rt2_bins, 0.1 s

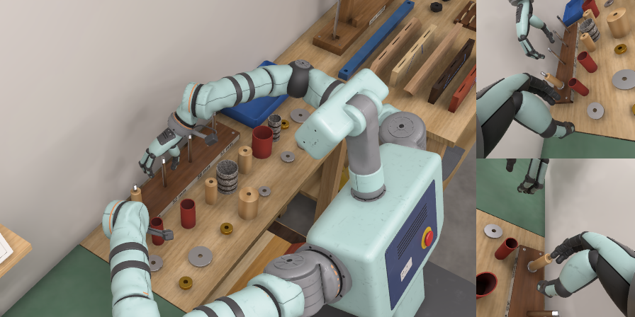R 572 75 166, 2 2 -100, 52 86 3, 42, tips 13 12 104, 18 67 105, 4 67 105. L 489 252 163, 0 -1 -100, -64 76 -1, 41, tips 13 -12 105, 18 -66 105, 4 -67 105. Base. Camera -168 884 1350, 38 -58 -72, -82 -57 3

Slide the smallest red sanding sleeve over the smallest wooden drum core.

0 117 114 124 128 128 136 123 128 128 128 128 128 128 128 128 128 131 121 128 128 128 126 124 128 128 128 128 128 128 128 128 128 128 128 128
